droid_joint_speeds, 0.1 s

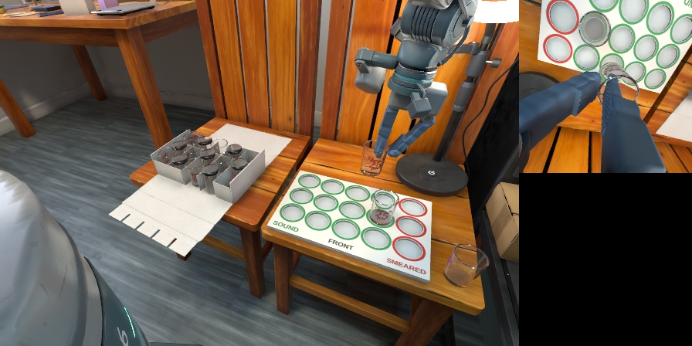R joints -14 69 68 7 46 -30, 672 184 569, -8 7 -99, -63 77 10, 8. Torso joints 32. Base. Camera 249 -139 901, 31 72 -62, 90 -44 -7

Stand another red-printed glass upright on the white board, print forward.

[0.20, 0.34, -0.33, 0.08, -0.10, 0.44, 0.94, 0.000, 0.000, 0.000, 0.00]
